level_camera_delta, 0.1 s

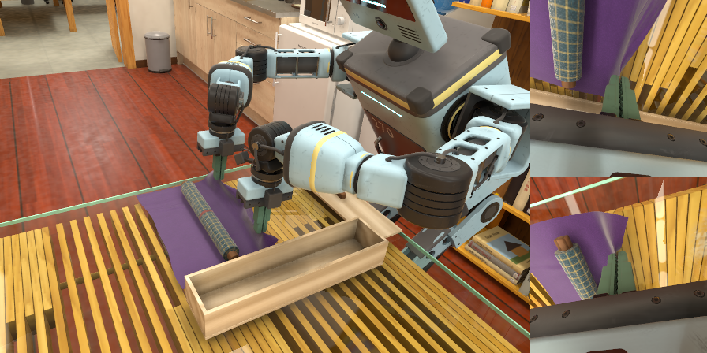R -93 565 902, -7 100 -3, 88 7 48, 2. L 19 564 693, -6 100 -4, 88 7 47, 2. Base. Camera 617, 3 53 85, 100 -5 0

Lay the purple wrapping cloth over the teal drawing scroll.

R471483484496500508498 L470484484497500507498 B500500500
